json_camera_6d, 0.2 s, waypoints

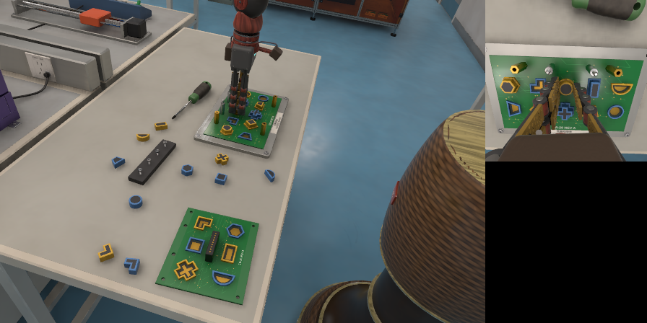R -11 -160 943, -11 76 65, 19 -62 76, 24. Camera 531, 11 -75 -65
{"arm": {"position": [-0.011, -0.160, 0.943], "rotation": [-0.977, -0.200, 0.075, 0.186, -0.623, 0.760], "gripper": 0.024}}

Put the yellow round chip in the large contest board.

{"arm": {"position": [-0.011, -0.157, 0.945], "rotation": [-0.976, -0.205, 0.071, 0.186, -0.625, 0.758], "gripper": 0.039}}
